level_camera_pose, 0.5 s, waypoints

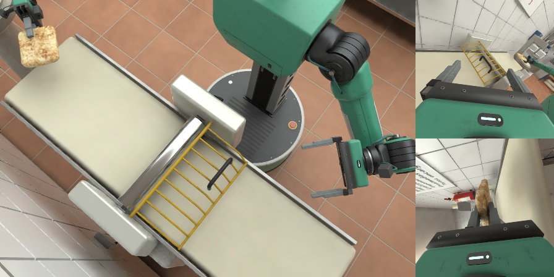R -598 967 714, 31 1 -95, 0 100 1, 20. L 250 822 211, -97 22 -12, -19 -32 93, 110. Camera 1968, -1 94 34, 100 1 0
R350742428531501405500600501020 L563705303403522488481468593110

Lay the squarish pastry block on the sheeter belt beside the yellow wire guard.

R363734413529509405498600509017
